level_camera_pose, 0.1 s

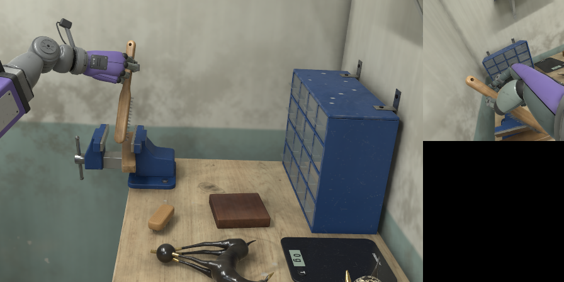R -194 355 1360, 34 38 86, 94 -10 -33, 15, tips 15 33 121, 24 63 123, 6 63 122, -8 29 64, -17 31 56. Camera 1554, 2 37 93, 100 -6 0
R451589590534538586594490467015t500500500i500500500m500500500r500500500l500500500

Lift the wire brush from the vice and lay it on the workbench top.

R455589583551537578586485451000t505531485i498482494m499483492r500500499l500500501
